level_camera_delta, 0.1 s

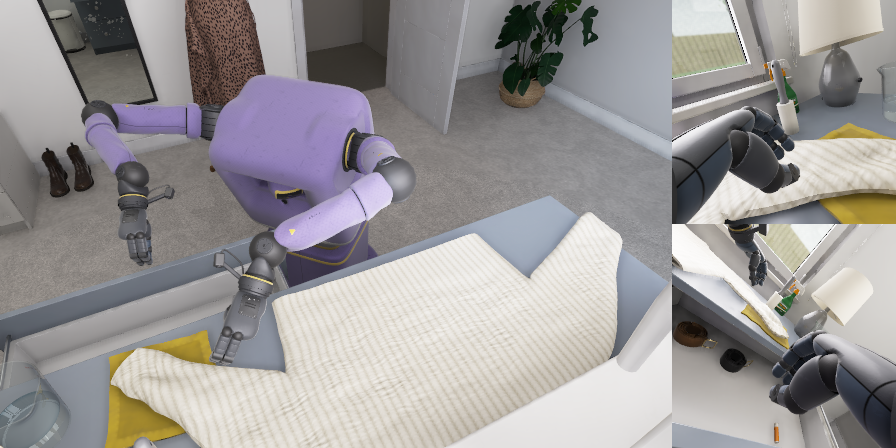R -473 710 678, 4 94 -34, 14 -34 -93, 9, tips 17 28 105, 26 53 107, 7 53 107. L -229 677 407, -46 84 -30, -12 27 95, 17, tips 17 -24 105, 26 -57 107, 7 -57 107. Camera 963, -2 67 74, 100 3 0

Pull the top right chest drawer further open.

R493508526501500500501t500500500i500500500m500500500 L491503530501509485500t499500500i500500499m500500500
